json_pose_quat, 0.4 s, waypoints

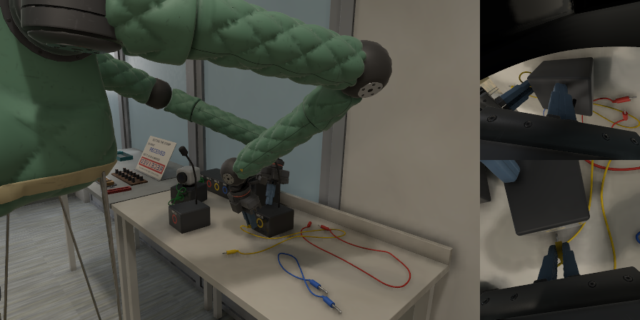R 652 18 48, 35 -1 -94, -4 -100 0, 11. L 764 48 91, -37 -19 -91, 85 -47 -25, 0. Base. Camera -88 -784 539, 63 74 -24, 76 -65 0
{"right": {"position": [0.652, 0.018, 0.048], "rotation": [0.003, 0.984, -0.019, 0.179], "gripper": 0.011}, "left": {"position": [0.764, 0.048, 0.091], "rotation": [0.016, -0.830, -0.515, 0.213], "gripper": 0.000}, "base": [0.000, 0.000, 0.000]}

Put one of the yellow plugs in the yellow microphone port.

{"right": {"position": [0.654, 0.017, 0.049], "rotation": [0.002, 0.984, -0.019, 0.179], "gripper": 0.000}, "left": {"position": [0.762, 0.048, 0.078], "rotation": [0.015, -0.829, -0.517, 0.212]}}
